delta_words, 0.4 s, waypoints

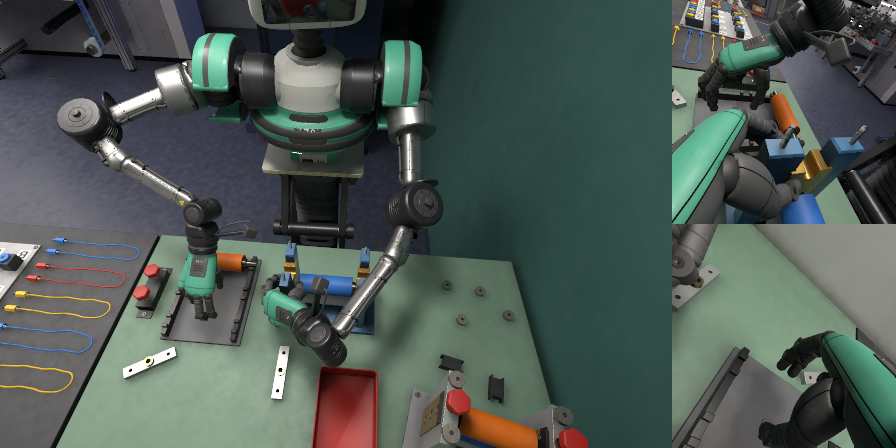R -275 749 370, -5 100 1, -9 0 -100, 59, tips 15 10 124, 24 83 126, 7 84 125, -10 40 66, -21 39 59. L -98 692 385, 6 56 83, 100 0 -8, 21, tips 15 -30 124, 24 -66 125, 6 -66 124, -10 -43 56, -22 -42 51. Base. Camera 849, 1 78 62, 100 -1 0

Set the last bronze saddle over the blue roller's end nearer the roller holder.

R left 6 down 2 away 27 tipaway 3 tipright 1 open 7t500497500i500504500m500504500r500500500l500500500 L up 5 away 1 tipaway 0 close 12t500501500i500499500m500499500r500500500l501501501 B500500500
